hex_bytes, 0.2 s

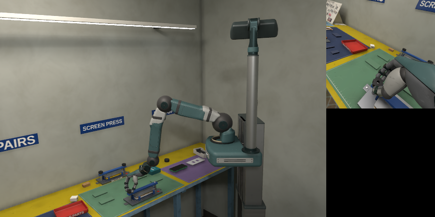R -238 788 1489, -25 91 -33, -81 -2 58, 22, tips 12 25 124, 22 63 126, 3 62 124. Base. Camera 871, -1 19 98, 100 4 0

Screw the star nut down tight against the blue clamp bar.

7EE7FE7F17519D7953ED680D803800800800800800800800800800800
